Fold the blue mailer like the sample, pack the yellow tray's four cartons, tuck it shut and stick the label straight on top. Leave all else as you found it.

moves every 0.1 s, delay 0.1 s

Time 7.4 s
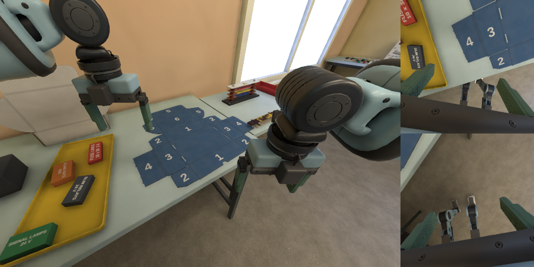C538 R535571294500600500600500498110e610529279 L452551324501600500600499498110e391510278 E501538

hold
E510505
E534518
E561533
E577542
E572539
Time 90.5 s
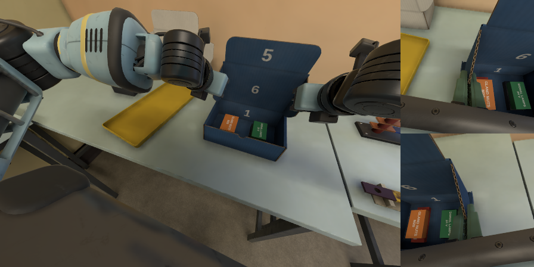C550 R564559327521570568596498472003e614521244 L512559348534563569589502454003e418525322 E522549

R491506498503515502500 L505508494506485493500e524504505
R493508496504509501500 L502511494509491494500e517508504
R496511493505503498500e499505503 L499514493513497495500e507512503
R499511493504498496500e503503498 L497514494512502497500
R501509494502495496500 L496513497509505500500
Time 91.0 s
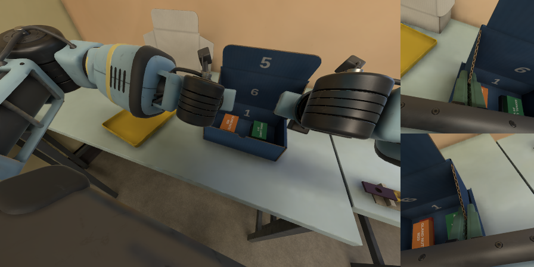C550 R561562324533561572590503456003e611523248 L513562345529545584595496470003e425528324 E522549

R501508495501493496500 L495513498509506502500
R501507496500493496500 L495512499508506502500
R501505498499496498500 L497510500504504502500
hold
R500501500498499500500
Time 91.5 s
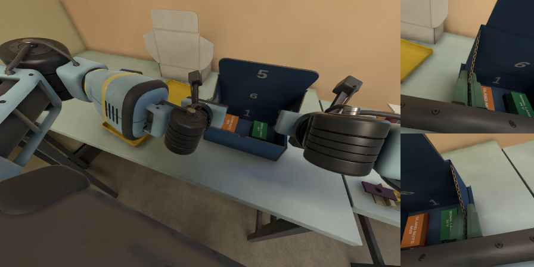C549 R561565322530555578594499465003e614524246 L511565343537532587592500461002e421531324 E522549

hold
hold
R499500500498500501523 L499505501498500502490
R498500498 L499504502
R496501486498499500500
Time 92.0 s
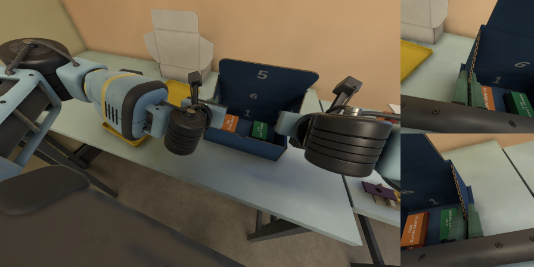C550 R561565322529556578594499465013e614524245 L511565343537532587592501460002e420531324 E522549

R496500474497496498500e505494491
R509486476491488496500
R522470484485480493514
R527461492483476492500
R524459500483475492500
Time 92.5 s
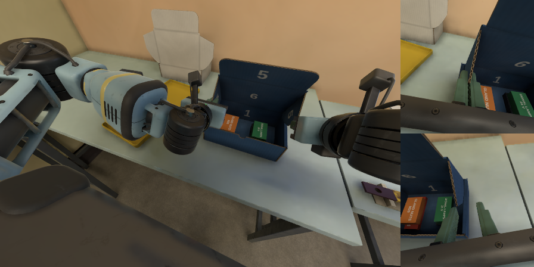C550 R565559312520564574598489483039e621519233 L511565343538533587592501460002e420531324 E522549

R519460512483475492500
R515462522483475492500
R512465528483476491500e482480521
R509467529484477491516
R502473526484476492500
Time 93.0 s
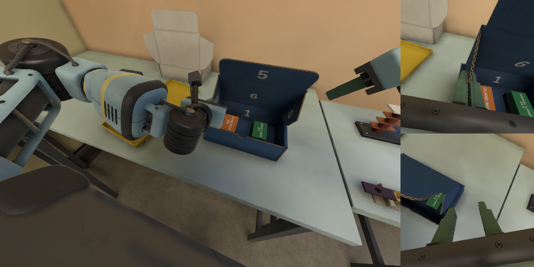C550 R575538319502584555592477533039e619509229 L511565343538533587592501460002e420531324 E522549

R494482523484476492500
R485491518484476491500
R477498514484475491500
R471503512483475491500
R466505512484476491500
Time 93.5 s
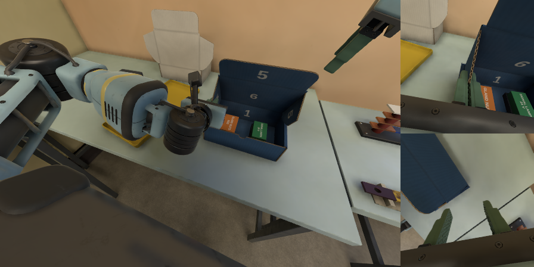C550 R569529330497597526563482576055e600503250 L511565343538533587592501460002e420531324 E522549

R458505515488482493500e440497532
R452503518493490496500e438498525
R466501514498496498500
R487500506
L500504501
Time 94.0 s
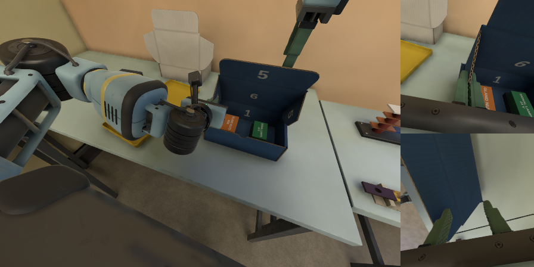C550 R548531338503600506537493593055e571502266 L511565343538532587592501460002e421531323 E522549

hold
R500500501
hold
R499502498
R497505493501499499500
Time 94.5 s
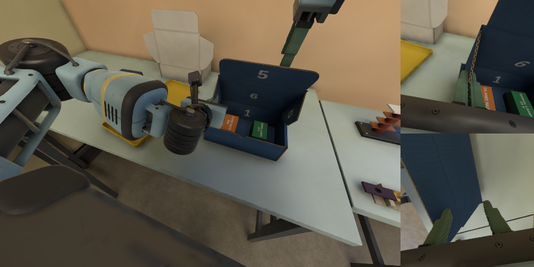C550 R548531338502600507538493592055e571502266 L511565343537533587592501460002e420531323 E522549

R496510489502499499500
R495514487504500498500
R495517487505500498500
R496522491506500498500
R498525496506500498500
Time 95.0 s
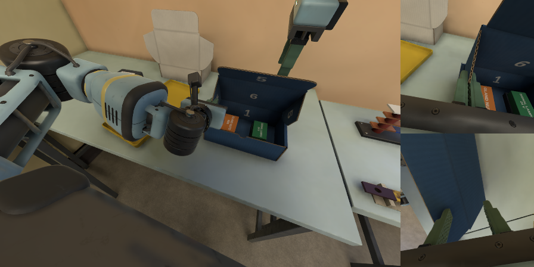C549 R545537332506599514537485592056e584503261 L511565343538531587592501460002e420531324 E522549

R501525502506500498500 L500503502497499502500
R502523506506500498492
R502519507506500497500e506504499
R502517508505500498480e504503499
R502517508
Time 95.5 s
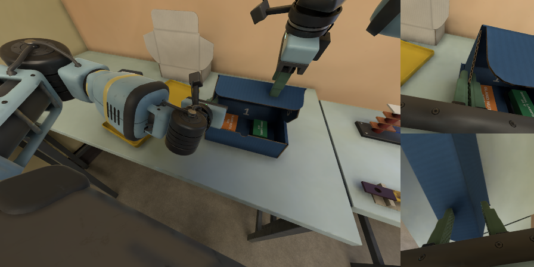C549 R546546332509597523536475590048e588505260 L511565344536532588592502462002e421531324 E522549

R504517509501500499476 L501503498
R505516511
R504516510
hold
hold
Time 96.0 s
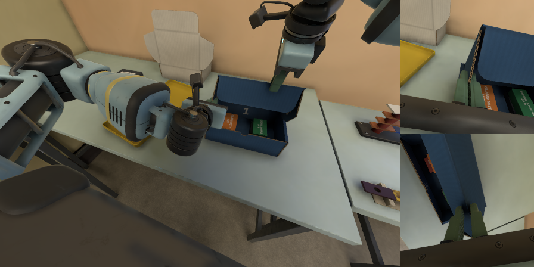C549 R547547335511596527534471589013e588505261 L511566345535531588593503463002e422531324 E522549

hold
R502514506495498503521
R501512505492495504527
R500512504491496504500
R500512503492498503494
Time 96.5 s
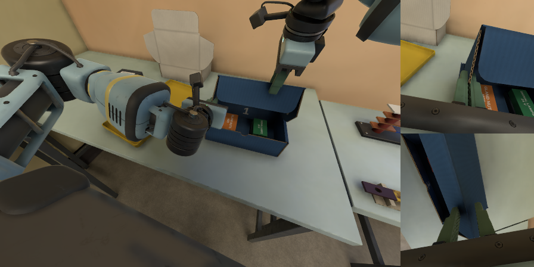C550 R547548335507598521531478592035e587507261 L511565344535531588593502462002e422531324 E522549

R501511504497500501500
R502508506504500499488
R502506507507500498500
R502505507507500498490
R503504508506500498500
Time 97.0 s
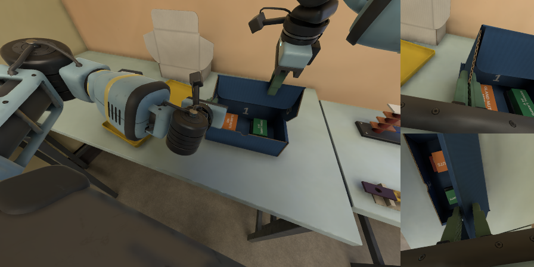C549 R547550337506598521530478593014e587509262 L511565344535532588593503463002e422531324 E522549

R502504506505500498500
R502504506
hold
hold
hold
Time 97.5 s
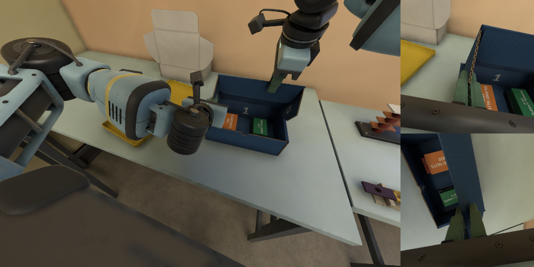C549 R547550338508596526529472592011e588508262 L511565344534533588593503463002e422531324 E522549

hold
R500501501500500500500 L500501501500500500500
hold
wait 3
L500500500500501500524
L499501497
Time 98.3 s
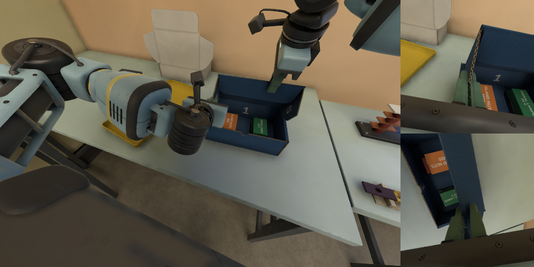C550 R547550338508596526529473592011e588508262 L511565344533532589593503464002e422531324 E522549

L493503486499501500500
R500501500501500499500 L484504479496500501500
R499504496507500497500 L470498491491500503500e467490493
R497508492513500496500 L459492511487501505534e445484485
R496512489516500495500 L461491530492504509500e442488479
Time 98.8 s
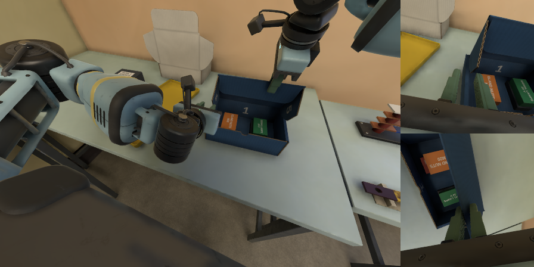C550 R547551337511594533528465589011e592508259 L501565340533541585593503463033e409528320 E522549

R496515488516500495500 L467496542500508512500e448495478
R497517488516500495500 L461500541505512515500
R497517489516500494500 L449500533508514517500
R497519490516500494500 L442501525509515519500e441511457
R497519491516500495500 L441501520509516519500e447512452
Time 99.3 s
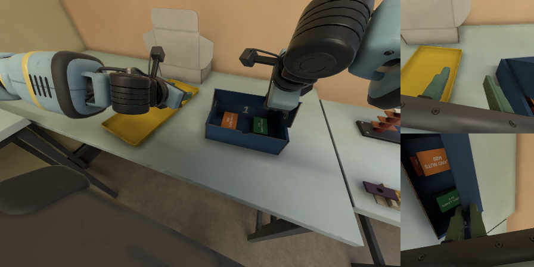C550 R545556331519579558524439576011e598507254 L481563357536547581583524449060e384528308 E522549

R497519493516500495500 L443501519509516519500e456513452
R498519494514500495519 L445501518509515518500
R498516495506499498500 L449501517508514517500
R498514496496500501500 L453502516507513516500
R499511496490500503510 L455501515507512515500
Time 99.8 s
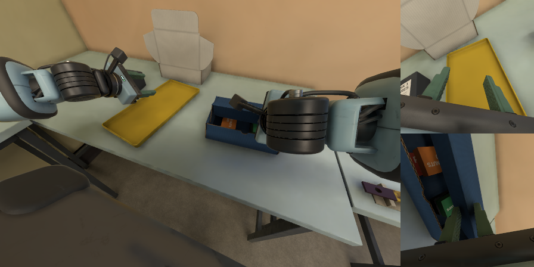C550 R543567326523561575518421559031e599512256 L448564369544547577549559436060e360538281 E522549

R499508496488500504500e500498499 L457500514507512514500
R499505496487500504500 L459501514507512514500
R499505495486500504507 L459501514507511514500
R499505495486500504500 L460501513506511514500
R499505495487500504500 L460501513506511513500
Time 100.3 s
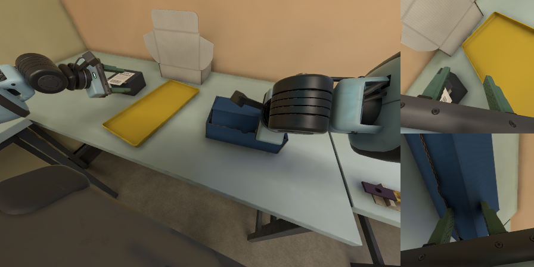C550 R543570324518579559523438575047e599511255 L425564377547548574518577438060e356542272 E522549

R498506494487500504512 L459502513507512514500
R498507493488500504500 L457501514507513514500
R498508493488500504504 L457500514507512514500
R498510494488500504500 L471500509506508510500
R499512495488500503500 L489500503
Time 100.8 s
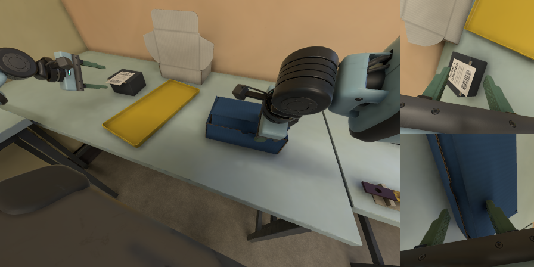C550 R542573321513590542527457586064e599513256 L404564384550551570489584447060e356542271 E522549

R499512497491500502500e496503504
R500511498494501502500e496503504
R500509500
R500509500
R500507500499500500500
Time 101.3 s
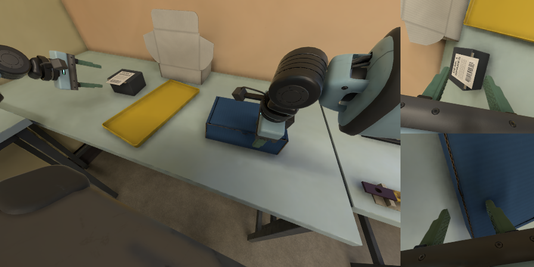C550 R541579319509595528529470591064e598517258 L401564385550551570484585450060e356542271 E522549

R501502500499500500465
R503487503499500501500 L500500500500501500500
R507471507499500503500
R517470513497499507500
R527479517494498510500 L500500500
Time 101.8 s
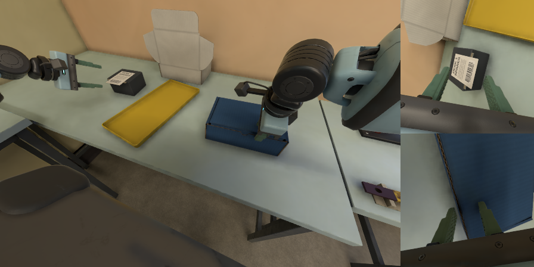C550 R543574321507596527529472591032e599515257 L401564385551551569484585450060e356541271 E522549

R532487519493498513500
R533489520493499514500
R533489519493499513500e503510501
R531489518493498512500e498508503
R521492513496498508500e496504504
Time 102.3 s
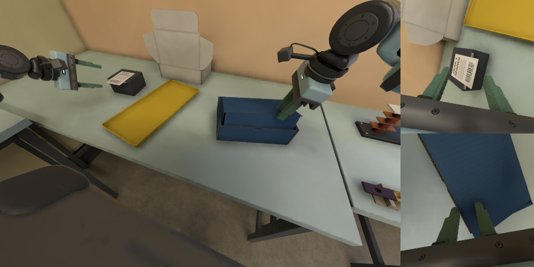C550 R560564331481597513530493595029e603521255 L401564385551551569484585450060e356541272 E522549

R508498506499500503500
R501500501
hold
hold
hold
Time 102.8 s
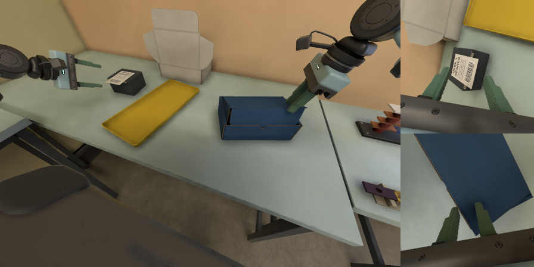C550 R564563334476597511530497595029e603521256 L401564385551551569484585450060e356541271 E522549

hold
R500501500 L500501501
hold
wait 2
R497493502
R491487504
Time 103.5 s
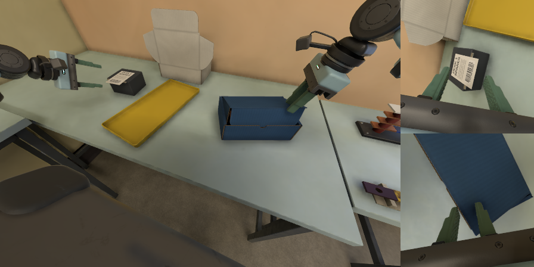C550 R564562334476597511530497595029e602521256 L401564385551551569484585450060e356541272 E522549

R478489512501499503500
R469498519502499505500
R472509516501499505500
R481517508501499503500e493509507
R491522500e502508501
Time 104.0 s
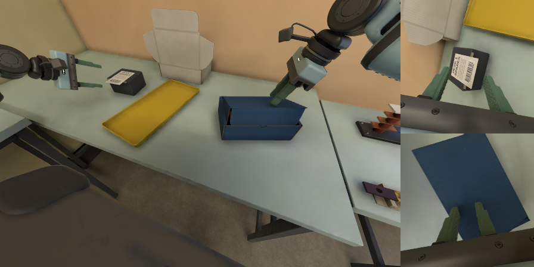C550 R552562340470595511529498596029e595522262 L401564385551551569484585450060e356541272 E522549

R497525496e507510496
R500527495
R500524497 L500500500
R500519499
R500512500
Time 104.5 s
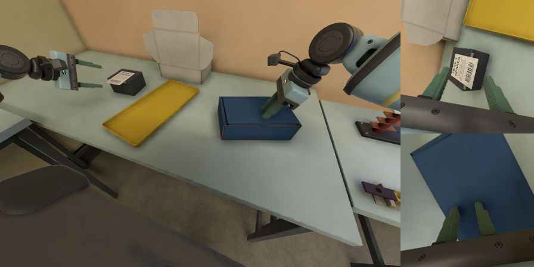C550 R550575339470595512529497596029e598529261 L401564385551551569484585450060e356541272 E522549

R500507500
R501500501
R507484505
R516468510
R529470515
